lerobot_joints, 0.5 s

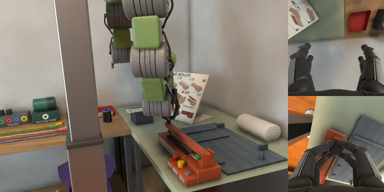R joints -63 6 14 98 108 162 146, 263 155 130, 0 0 -100, 91 42 0, 6, tips 19 -11 145, 18 11 145, -18 13 145, -18 -14 145. L joints 80 22 61 38 130 135 43, 185 770 329, 5 25 -97, -99 12 -2, 126, tips 18 74 147, 18 -74 147, -18 -74 147, -18 74 147. Torso joints 821. Base. Camera -116 -852 472, 25 94 -22, 96 -27 -6
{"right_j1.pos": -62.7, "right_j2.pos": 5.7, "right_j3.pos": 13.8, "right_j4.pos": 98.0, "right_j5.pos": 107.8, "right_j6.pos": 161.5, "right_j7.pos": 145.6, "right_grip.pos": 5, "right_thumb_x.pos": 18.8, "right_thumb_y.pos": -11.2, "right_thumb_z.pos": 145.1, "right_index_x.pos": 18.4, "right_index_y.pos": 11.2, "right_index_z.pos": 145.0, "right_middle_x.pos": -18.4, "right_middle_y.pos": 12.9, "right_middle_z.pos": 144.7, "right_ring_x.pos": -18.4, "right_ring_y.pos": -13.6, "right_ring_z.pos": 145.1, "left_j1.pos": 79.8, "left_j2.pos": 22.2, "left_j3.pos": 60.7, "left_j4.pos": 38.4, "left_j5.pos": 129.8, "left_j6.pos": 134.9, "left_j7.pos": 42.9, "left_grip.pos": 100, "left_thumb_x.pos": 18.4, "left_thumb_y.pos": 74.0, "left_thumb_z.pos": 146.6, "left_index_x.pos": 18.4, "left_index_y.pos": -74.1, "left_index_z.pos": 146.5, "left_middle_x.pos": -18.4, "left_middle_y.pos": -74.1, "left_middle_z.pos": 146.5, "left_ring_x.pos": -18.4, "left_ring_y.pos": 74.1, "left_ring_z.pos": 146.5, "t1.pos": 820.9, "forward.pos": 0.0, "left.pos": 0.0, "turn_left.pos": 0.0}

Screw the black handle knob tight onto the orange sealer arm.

{"right_j1.pos": -62.6, "right_j2.pos": 4.4, "right_j3.pos": 16.7, "right_j4.pos": 96.1, "right_j5.pos": 108.7, "right_j6.pos": 160.7, "right_j7.pos": 148.4, "right_grip.pos": 4, "right_thumb_x.pos": 19.0, "right_thumb_y.pos": -11.7, "right_thumb_z.pos": 145.2, "right_index_x.pos": 18.4, "right_index_y.pos": 11.1, "right_index_z.pos": 144.7, "right_middle_x.pos": -18.4, "right_middle_y.pos": 12.7, "right_middle_z.pos": 144.7, "right_ring_x.pos": -18.4, "right_ring_y.pos": -13.5, "right_ring_z.pos": 144.7, "left_j1.pos": 79.8, "left_j2.pos": 22.1, "left_j3.pos": 60.7, "left_j4.pos": 38.5, "left_j5.pos": 129.8, "left_j6.pos": 135.0, "left_j7.pos": 42.9, "left_grip.pos": 100, "left_thumb_x.pos": 18.4, "left_thumb_y.pos": 74.0, "left_thumb_z.pos": 146.6, "left_index_x.pos": 18.4, "left_index_y.pos": -74.1, "left_index_z.pos": 146.5, "left_middle_x.pos": -18.4, "left_middle_y.pos": -74.1, "left_middle_z.pos": 146.5, "left_ring_x.pos": -18.4, "left_ring_y.pos": 74.1, "left_ring_z.pos": 146.5, "t1.pos": 821.0, "forward.pos": 0.2, "left.pos": -0.1, "turn_left.pos": 0.0}
